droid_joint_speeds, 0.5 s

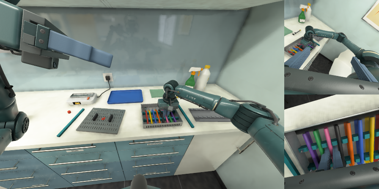R joints 76 30 -80 77 -103 91 -137, 544 -163 22, 0 0 -100, -6 100 0, 8. L joints 73 34 -14 126 -76 87 31, 326 73 418, 21 -89 -41, -90 -33 27, 110. Torso joints 422. Base. Head -1 34. Camera 118 -2 469, 83 -2 -55, -3 -100 0

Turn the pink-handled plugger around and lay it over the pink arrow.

[0.01, 0.00, 0.00, 0.01, 0.00, 0.01, 0.00, 0.79, 0.00, 0.00, 0.00, 0.00, 0.00, 0.00, 0.00, 0.00, 0.000, 0.000, 0.000, 0.000, 0.00, 0.00]
